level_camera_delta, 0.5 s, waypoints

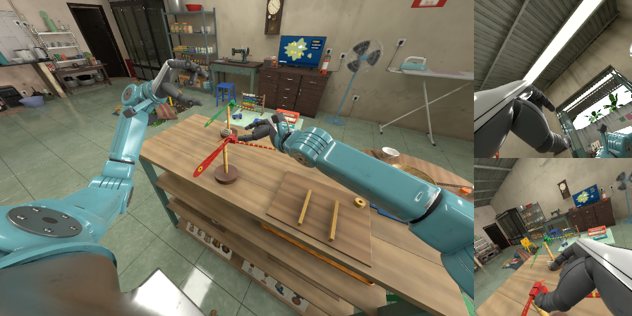R 27 267 444, -85 40 34, 37 -1 93, 34, tips 15 13 124, 15 80 126, 7 43 74. L -90 118 408, 91 25 -33, -29 95 -9, 34, tips 16 -13 124, 15 -80 126, 6 -43 74. Base. Head 33 40. Camera 493, 0 64 77, 100 0 0

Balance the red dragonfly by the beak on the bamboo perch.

R554459481500500500501t500500500i500500500m500500500 L500500500500500500501t500500500i500499500m500500499 E500500
